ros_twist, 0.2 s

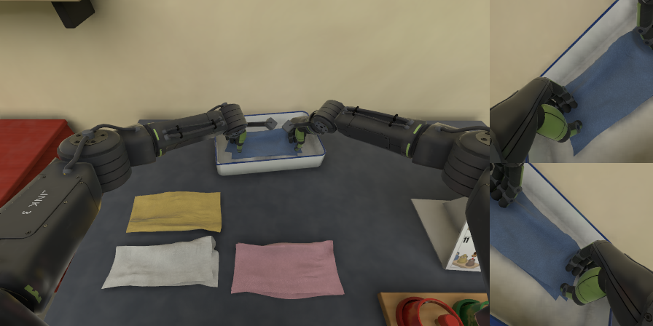R 647 -173 20, 1 0 -100, 97 24 1, 22, tips 15 28 124, 21 65 125, 4 65 125, -13 66 121, -28 68 109. L 641 16 20, 0 0 -100, -100 2 0, 22, tips 15 -28 124, 21 -65 125, 4 -65 125, -13 -66 122, -28 -68 109. Base. Head 0 50. Camera 101 -1 571, 64 0 -77, 0 -100 0

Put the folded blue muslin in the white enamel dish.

right_twist: {linear: {x: -0.005, y: 0.008, z: -0.001}, angular: {x: 0.01, y: 0.01, z: -0.09}}
right_gripper: {position: 0.022}
right_thumb: {thumb_x: -0.005, thumb_y: 0.003, thumb_z: -0.001}
right_index: {index_x: 0.000, index_y: 0.000, index_z: 0.000}
right_middle: {middle_x: 0.000, middle_y: 0.000, middle_z: 0.000}
right_ring: {ring_x: 0.000, ring_y: 0.000, ring_z: 0.000}
right_little: {little_x: 0.000, little_y: 0.000, little_z: 0.000}
left_twist: {linear: {x: 0.010, y: 0.001, z: -0.002}, angular: {x: 0.00, y: 0.01, z: -0.04}}
left_gripper: {position: 0.022}
left_thumb: {thumb_x: 0.000, thumb_y: 0.000, thumb_z: 0.000}
left_index: {index_x: 0.000, index_y: 0.000, index_z: 0.000}
left_middle: {middle_x: 0.000, middle_y: 0.000, middle_z: 0.000}
left_ring: {ring_x: 0.000, ring_y: 0.000, ring_z: 0.000}
left_little: {little_x: 0.000, little_y: 0.000, little_z: 0.000}
cmd_vel: {linear: {x: 0.000, y: 0.000}, angular: {z: 0.00}}
head: {pan: 0.00, tilt: 0.00}
